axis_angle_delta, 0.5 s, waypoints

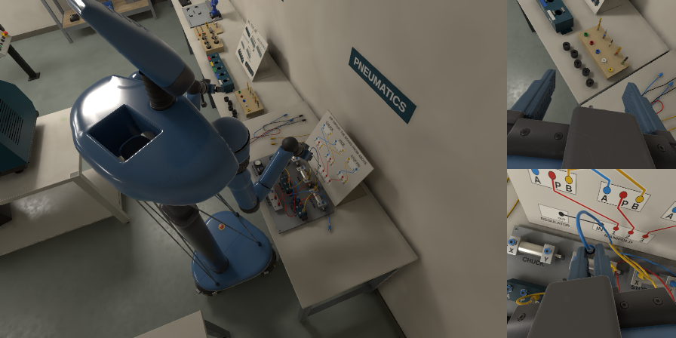R 508 -269 978, 52 -16 -84, -11 -99 12, 12. L 504 371 1137, 72 26 -64, 34 -94 0, 94. Base. Camera -265 -687 2134, 39 43 -82, 63 -77 -10

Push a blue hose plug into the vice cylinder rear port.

right position: -0.8 3.3 -6.9; rotation: 0.86 -0.47 -0.17 7.2; gripper: 0.0
left position: 0.0 0.0 0.0
base: 0.0 0.0 0.0
